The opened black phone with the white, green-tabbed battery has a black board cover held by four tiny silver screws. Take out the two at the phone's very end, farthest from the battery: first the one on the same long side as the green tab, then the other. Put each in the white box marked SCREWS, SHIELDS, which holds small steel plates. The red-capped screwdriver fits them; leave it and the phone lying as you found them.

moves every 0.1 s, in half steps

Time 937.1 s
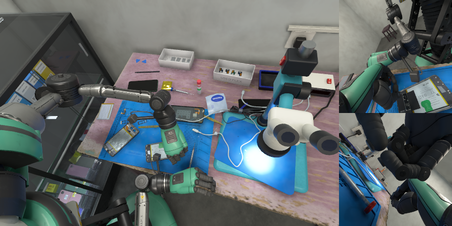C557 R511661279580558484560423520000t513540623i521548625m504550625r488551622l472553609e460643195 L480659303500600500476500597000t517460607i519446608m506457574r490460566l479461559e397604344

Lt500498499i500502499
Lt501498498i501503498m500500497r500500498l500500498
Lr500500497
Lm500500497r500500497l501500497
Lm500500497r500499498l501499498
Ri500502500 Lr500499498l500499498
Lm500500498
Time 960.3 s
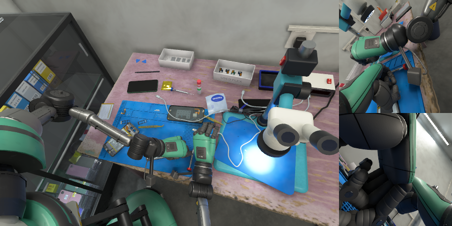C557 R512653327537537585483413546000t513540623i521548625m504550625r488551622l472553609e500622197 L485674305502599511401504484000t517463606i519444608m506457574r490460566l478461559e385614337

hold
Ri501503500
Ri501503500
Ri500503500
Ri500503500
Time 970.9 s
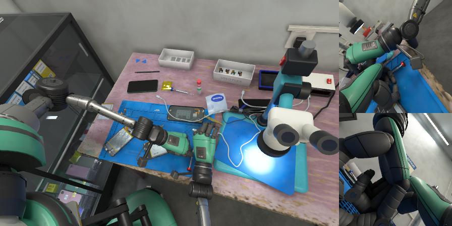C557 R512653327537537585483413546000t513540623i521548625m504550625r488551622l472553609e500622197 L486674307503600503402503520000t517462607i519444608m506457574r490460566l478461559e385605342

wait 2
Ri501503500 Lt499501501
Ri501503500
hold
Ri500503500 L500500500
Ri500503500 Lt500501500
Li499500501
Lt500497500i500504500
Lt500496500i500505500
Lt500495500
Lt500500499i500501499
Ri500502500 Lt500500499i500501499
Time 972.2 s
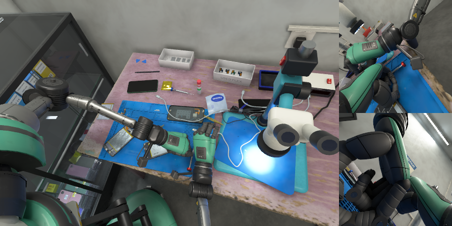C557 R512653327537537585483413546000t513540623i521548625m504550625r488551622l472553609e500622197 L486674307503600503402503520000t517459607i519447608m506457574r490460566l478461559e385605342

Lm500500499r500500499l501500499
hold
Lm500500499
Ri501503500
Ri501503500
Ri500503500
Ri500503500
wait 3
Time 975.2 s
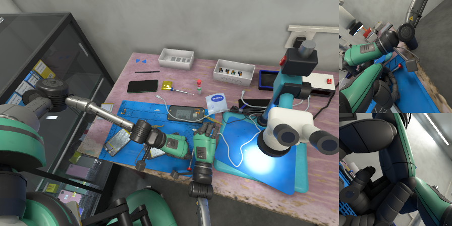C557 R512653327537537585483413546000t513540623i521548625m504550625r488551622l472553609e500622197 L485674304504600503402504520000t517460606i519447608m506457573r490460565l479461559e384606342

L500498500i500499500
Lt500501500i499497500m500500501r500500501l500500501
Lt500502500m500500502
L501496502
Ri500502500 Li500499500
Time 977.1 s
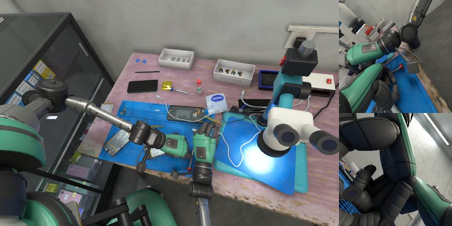C557 R512653327537537585483413546000t513540623i521548625m504550625r488551622l472553609e500622197 L485673305504600503401503513000t517462606i519444608m507457575r490460566l479461559e384607341

L499498498499476498500
L498500497500476500500
L499500496500478500500
Ri500502500 L500500497500480500500
L499500498500482500500
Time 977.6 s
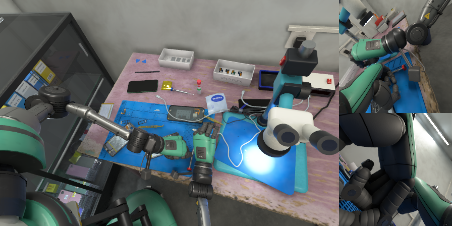C557 R512653327537537585483413546000t513540623i521548625m504550625r488551622l472553609e500622197 L485673304504600503400504492000t517462606i519444608m507457575r490460566l479461559e384612338

L499500498500488500500
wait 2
Ri501503500
Ri501503500
hold
Ri500503500
Ri500503500 L500502500
hold
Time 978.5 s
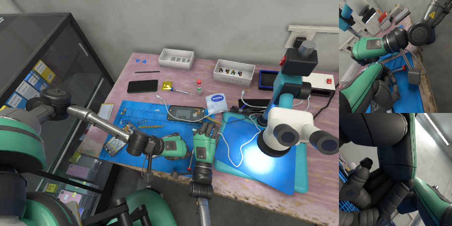C557 R512653327537537585483413546000t513540623i521548625m504550625r488551622l472553609e500622197 L485674304503600504401504486000t517462606i519444608m507457575r490460566l479461559e384613337

hold
L500500500
L500502500
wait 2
Ri500502500
hold
L500500500
hold
Ri501503500
Ri501503500 L499500498
Ri500503500
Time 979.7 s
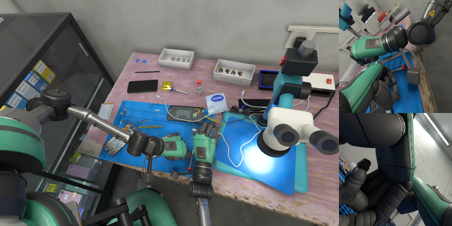C557 R512653327537537585483413546000t513540623i521548625m504550625r488551622l472553609e500622197 L485674304503600504401504486000t517462606i519444608m507457575r490460566l479461559e384613337

Ri500503500
L500500500
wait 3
L500502500
hold
L501504502t501501501
hold
Li499499501
hold
hold
Ri500502500 Lt500496501i500504501
L498502501
Lt500496500i501505500
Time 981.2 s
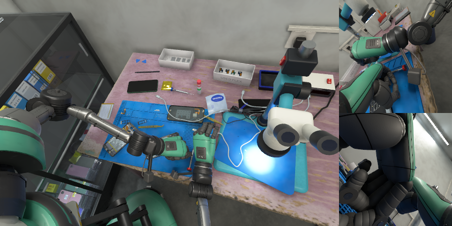C557 R512653327537537585483413546000t513540623i521548625m504550625r488551622l472553609e500622197 L485674304504600503401504487000t518460607i519446608m507457574r490460566l479461559e384613337

Lt500499499i500502499
Lt501497498i501504498m500500498r500500498l500500499
Ri501503500 L497504500t501496497m500500497r500500497l500500497
Ri501503500 Lm500500497
Lm500500497r500500497l501500497
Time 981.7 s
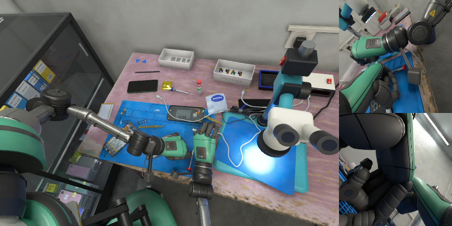C557 R512653327537537585483413546000t513540623i521548625m504550625r488551622l472553609e500622197 L485674304504600504401504486000t518460606i519447608m507457572r491460563l479461557e384613337

Ri500503500 Lm500500497r500500497
Ri500503500 Lm500500497l500499498
Lm500500497r500499497l500500498
hold
Lm500500497r499499498l500499498
hold
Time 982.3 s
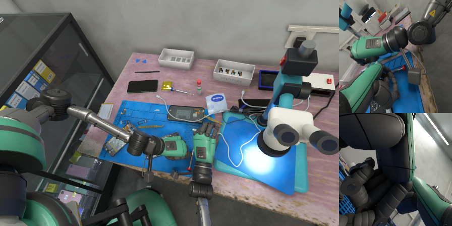C557 R512653327537537585483413546000t513540623i521548625m504550625r488551622l472553609e500622197 L485674304504600504401504486000t518460606i519447608m507457566r490459558l479460553e384613337

hold
Lt500497498m500499499r500498499
Ri500502500
hold
L499502498
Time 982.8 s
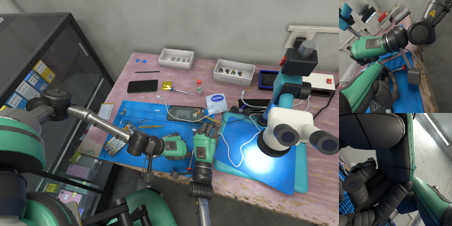C557 R512653327537537585483413546000t513540623i521548625m504550625r488551622l472553609e500622197 L485674304504600504401504486000t518460606i519447608m507456564r490457557l479459552e384613337

hold
Ri501503500 L499500498
Ri501503500
Ri500503500
Ri500503500 L498498501
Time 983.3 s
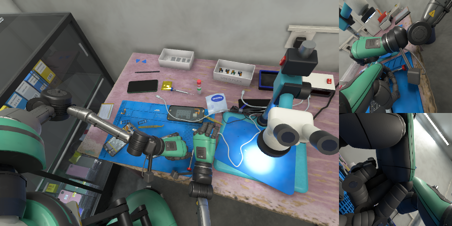C557 R512653327537537585483413546000t513540623i521548625m504550625r488551622l472553609e500622197 L485674304503600503401504486000t518460606i519447608m507456564r490457557l479459552e384613337

hold
L500498500
Lt500497499i500503498m500500501
Lt500498499m500500502r500501502l500500501
Lm500500502l500500502
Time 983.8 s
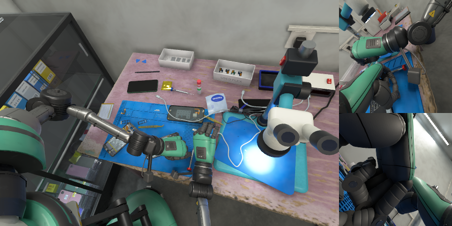C557 R512653327537537585483413546000t513540623i521548625m504550625r488551622l472553609e500622197 L485674304503600504401504486000t518460606i519447608m507456566r490458558l478459553e384613337

Lm500500502r500501502
hold
Li500502499r500500501
hold
hold
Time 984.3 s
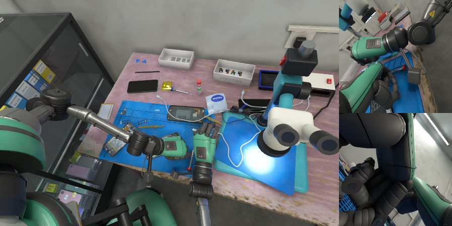C557 R512653327537537585483413546000t513540623i521549625m504550625r488551622l472553609e500622197 L485674304503600504401504486000t518460606i519447608m507456567r490458560l478459554e384613337

Ri500502500
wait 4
Ri501503500
Ri501503500
hold
Ri500503500
Ri500503500 L500498500500504500500
L500498500500510500500
L499498498501516502500
L499498498501518502500
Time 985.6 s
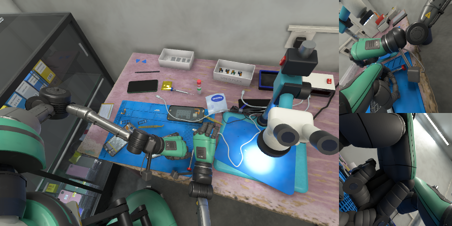C557 R512653327537537585483413546000t513540623i521548625m504550625r488551622l472553609e500622197 L485674304503600504400503494000t518460606i519447608m507456567r490458560l478459554e384612338

L499500498500518500500
L500500497500518500500
L499498498500518500500
Ri500502500 L500498500500516500500
L500498500500512500500t500497498m500500501
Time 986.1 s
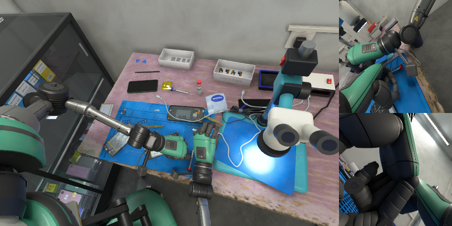C557 R512653327537537585483413546000t513540623i521548625m504550625r488551622l472553609e500622197 L485673303504600503401503510000t518460606i519447608m507456567r490458560l478459554e384608341

hold
L500498500500502500500
Ri501503500 Lt500498499
Ri501503500
Ri500503500
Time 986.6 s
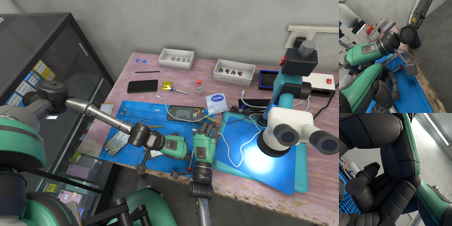C557 R512653327537537585483413546000t513540623i521548625m504550625r488551622l472553609e500622197 L485673303504600503401504513000t517460606i519447608m507456568r490458560l478459554e384608341

Ri500503500
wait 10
Ri500502500
hold
hold
hold
hold
Ri501503500
Ri501503500
L498494501
Ri500503500 L493482505
Ri500503500 L490472510
L488468514
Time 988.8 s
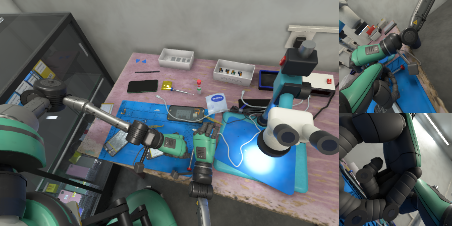C557 R512653327537537585483413546000t513540623i521548625m504550625r488551622l472553609e500622197 L484670304504600503401504513000t517460606i519447608m507456568r490458560l478459554e383605342

L486466522
L485460535
L483458549
L483462559
R503496493500502500500 L486470564501498502500
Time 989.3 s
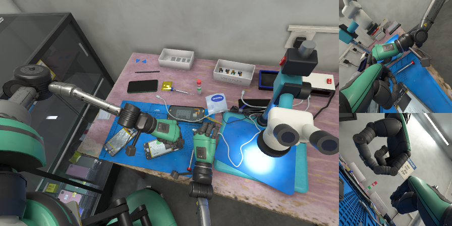C557 R512653327537537585483413546000t513540623i521548625m504550625r488551622l472553609e500622197 L480660314504600503401504513000t517460606i519447608m507456568r490458560l478459554e377591346

R508486480500508500500i500502500 L491480570503496500500
R511480468500512500500 L496490574502496499500
R512480462500514500500 L496494574502494499500
R510484459500516500500 L496496574504494499500
R509486457500516500500i501503500 L497498576504494499500
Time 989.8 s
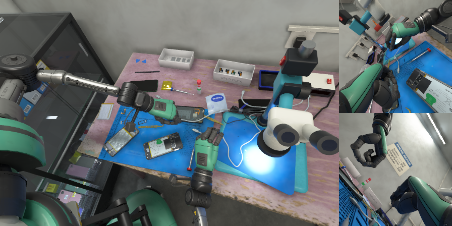C557 R515648318546537581488413547000t513540623i521548625m504550625r488551622l472553609e499625187 L478656335504600506400504509000t517460606i519447608m507456568r490458560l478459554e373582347

R509490454500518500500i501503500 L497496576504496499500
R509494454500518500500i500503500 L497496576504496499500
R508494455502518499500i500503500 L497496576502494499500
R508494455502518499500 L497498576502494499500
R507496454500518500500 L497498576504494499500
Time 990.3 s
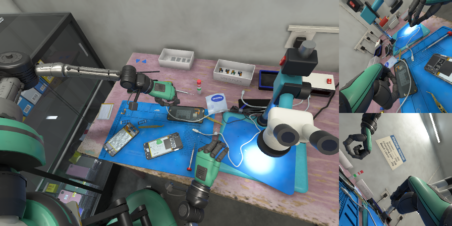C557 R518646305559537572496413549000t513540623i521548625m504550625r488551622l472553609e495629176 L478656356505600508400505504000t517460606i519447608m507456568r490458560l478459554e372580347

R509496454500518500500 L498496574504494499500
R508496455499518498500 L500496573504492499500
R509494454499518498500 L503498574506490498500
R509496454500518500500 L503500574508490497500
R511496456502518499500 L504500573509490499500
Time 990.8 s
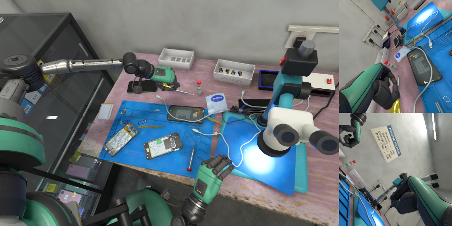C557 R521645292570538561504413549000t513540623i521549625m504550625r488551622l472553609e491630167 L478655377506599513400506497000t517460606i519447608m507456568r490458560l478459554e375584347

R512496458502518499500 L506498574509488499500
R516496457500518500500 L506500574509488499500t500497499l501501500
R519498457500518500500i500502500e497496478 L506500574508488497500
R522498458500516500500 L506500574508488497500t501496498m500500499r500500499l500500499
R521498461500516500500 L506500574509488499500i501504498m500500498r500500498
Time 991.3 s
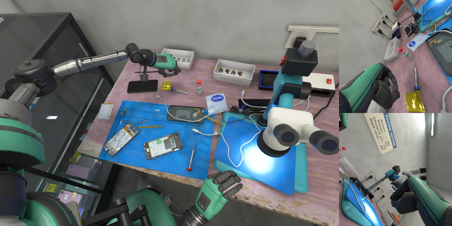C557 R526644280579537549512413547000t513540623i521548625m504550625r488551622l472553609e489630160 L480656398506598520401509486000t517460606i519447608m507456568r490458560l479460554e381591347

R524498461500518500500 L506500574507488500500r500499498l500499499
R524498461500518500500 L506498574508490497500m500500498l500499499e541516503
R523498460500516500500i501503500 L507498576509490499500
R523498460500516500500i501503500 L507498576509488499500
R524498461499516498500 L506500574508488497500
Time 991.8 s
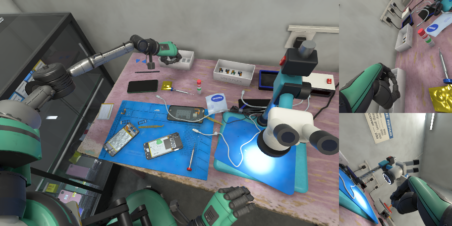C557 R532644268586538536520413545000t513540623i521548625m504550625r488551622l472553609e487629155 L482656418504596527403511477000t518460606i519447608m507456565r490458558l478459553e394596347

R521498463499516498500i500503500 L505500570509488499500
R517498469500514500500i500503500 L505500560507490500500
R514498478502510499500 L503498542506494498500
L501498519
hold
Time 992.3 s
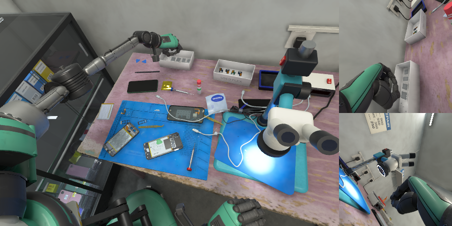C557 R537644261589537527524413542000t513540623i521548625m504550625r488551622l472553609e485629153 L483656432504595532405514471000t518460606i519447608m507456565r490458558l478459553e407597346

hold
hold
R500498500
Ri500502500 L500498500
Re508506497 Le492506506
R500498500e511514495 L500496500e484512509
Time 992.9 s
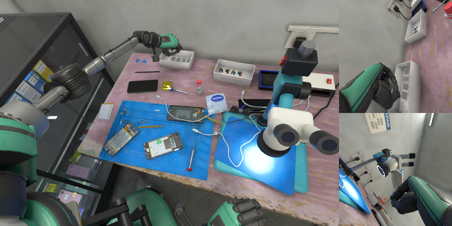C557 R537644261589537527523412542000t513540623i521548625m504550625r488551622l472553609e486629153 L483656432504595532405514471000t518460606i519447608m507456565r490458558l478459553e407598347

Re510522493 Le482518510
R500494500i501503500e508526494 Le481518511
Ri501503500e511530495 Le481522511
R500496500i500503500e511534495 Le479524512
Ri500503500e512536496 Le479526512
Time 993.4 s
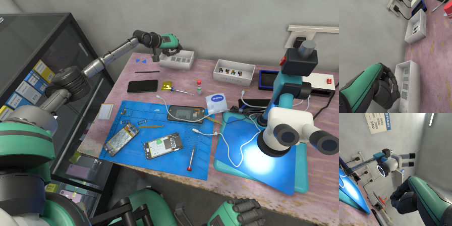C557 R537644261589537527524413542000t513540623i521548625m504550625r488551622l472553609e489637152 L483656432504595532405514471000t518460606i519447608m507456565r490458558l478459553e402603350

Re514538495 Le482526513
R500496500e515540497 L500496500e484528511
Re514542500 L499496498e485528510
Re514542500 Le487528509
R500498500e514544502 Le490528510
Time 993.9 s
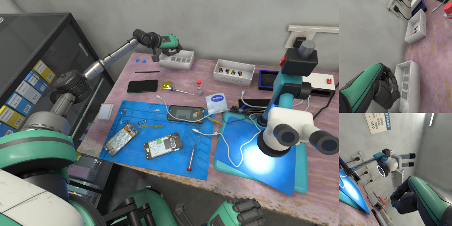C557 R537643261589537527524413543000t513540623i521548625m504550625r488551622l472553609e493648151 L483655432504595532405514471000t518460606i519447608m507456565r490458558l478459553e397611353

Re515546504 L500500500e491528509
Re515544504 Le492528510
Re513540505 Le495526506
R498500501e512534506 L497498500e496522505
Ri500502500e511528505 L497500500e498518504
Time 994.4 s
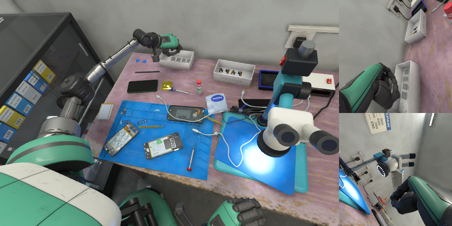C557 R537644261589537526524413543000t513540623i521549625m504550625r488551622l472553609e496660152 L483655432504595532405514471000t518460606i519447608m507456565r490458558l478459553e396618355

R500502500e507520503 Le500514503
Re504514502 L502502499
hold
Ri501503500
Ri501503500
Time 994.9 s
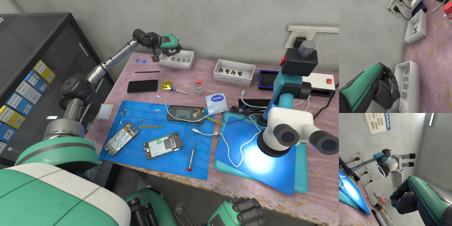C557 R537643261589537526524412542000t513540623i521548625m504550625r488551622l472553609e498663153 L483655432504595532405514471000t518460606i519447608m507456565r490458558l478459553e395620356

hold
Ri500503500
Ri500503500
L501502502501506504500
L502502503502516510500
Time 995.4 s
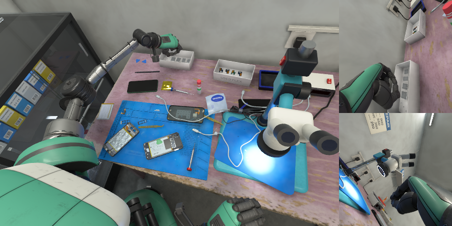C557 R537644261589537526524413542000t513540623i521548625m504550625r488551622l472553609e497663153 L483656432503595532405512473000t518460606i519447608m507456565r490458558l478459553e396621356

L503500505504522512500
L505502507502526513500
Ri500502500 L506502505502526513500
L505502504502526513500
L503502505503526515500i500503499r499500499l501500499
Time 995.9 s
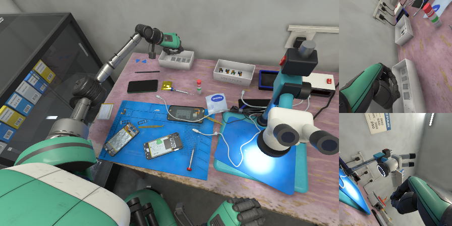C557 R537644261589537526524413542000t513540623i521548625m504550625r488551622l472553609e497663153 L484656433500594534400501496000t518460606i519447608m507456565r490458558l478459553e406622356

L505502504505524514500
Ri501503500 L505510504502520510500
Ri501503500 L502520503500514507500i500502499
Ri500503500 L501528504t500497498m500500501r500500501l500501501
Ri500503500 L501532504501502502500m500500502r500501502l500501502
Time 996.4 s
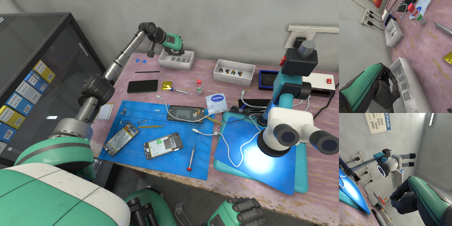C557 R537644261589537526524413542000t513540623i521548625m504550625r488551622l472553609e497663153 L485660434498593536401493513000t518459606i519447609m507456565r490458557l478459552e414622356

L501532504t500498499
L502532503m500500502r500500502
L501532502i501503498l501500501
L500530503
L500518503
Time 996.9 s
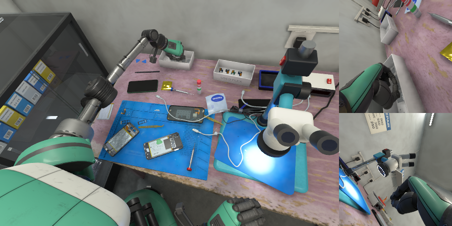C557 R537644261589537526524413542000t513540623i521548625m504550625r488551622l472553609e497663153 L485669435498593536401493513000t517460606i519447608m507456568r490458560l479460554e416625356

hold
hold
hold
Ri500502500 L500500500
L500502500
L500504500
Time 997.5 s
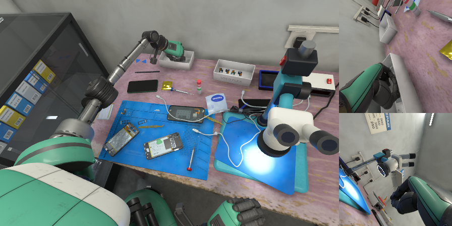C557 R537644261589537526524413542000t513540623i521548625m504550625r488551622l472553609e497663153 L485670436498593536401493513000t517460606i519447608m507456568r490458560l479460555e416625355

L500508500
Ri501503500 L500510500
Ri501503500 L500510500
L500510500
Ri500503500 L499508498
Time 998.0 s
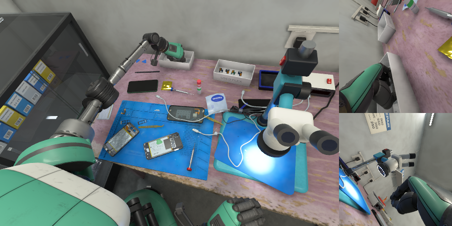C557 R537644261589537526524413542000t513540623i521548625m504550625r488551622l472553609e497663153 L485673436498593536401493513000t517460606i519447608m507456568r490458560l479460555e417626355

Ri500503500
L500498500
hold
hold
hold
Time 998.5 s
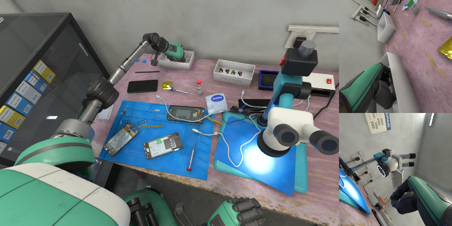C557 R537644261589537526524413542000t513540623i521548625m504550625r488551622l472553609e497663153 L485673436498593536401493513000t517459606i520448608m507456568r490458560l479460555e417626355

hold
Ri500502500
Lt501497499i500502499
Lt501498499
hold
Ri501503500 Lt500498499
Ri501503500 Lt500500499i500499499m500500502r500501501l500500501
Ri500503500 Lt500505500i499494500r500500502l501501502
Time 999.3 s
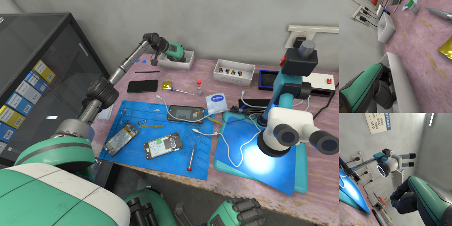C557 R537644261589537526524413542000t513540623i521548625m504550625r488551622l472553609e497663153 L485673436498593536401493513000t517460606i519448608m507456568r490458561l479460555e417626355

Ri500503500 Lt500509501i499491500m499499504r500499503l500501504
Lt500507501i499492501r500499503l500501504
Lt500504500m500500502r500500502l500500502
Lm500500502l501500501
Lr500501501
Lm500501501
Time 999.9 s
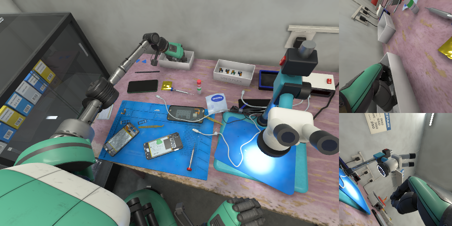C557 R537644261589537526524413542000t513540623i521548625m504550625r488551622l472553609e497663153 L485673436498593536401493513006t517468606i518438608m506455573r490458565l479461559e417626355

Lm500501501r500501501
hold
Ri500502500 Lr500501501
hold
hold
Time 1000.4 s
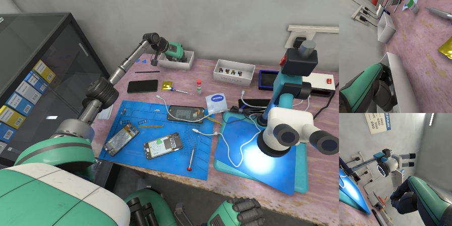C557 R537644261589537526524413542000t513540623i521548625m504550625r488551622l472553609e497663153 L485673436498593536401493513006t517468606i518438608m506456574r490460566l479461559e417626355

L498476497
Ri501503500 L498452497
Ri501503500 L498438497
L495438493
Ri500503500 L493442483499500498500
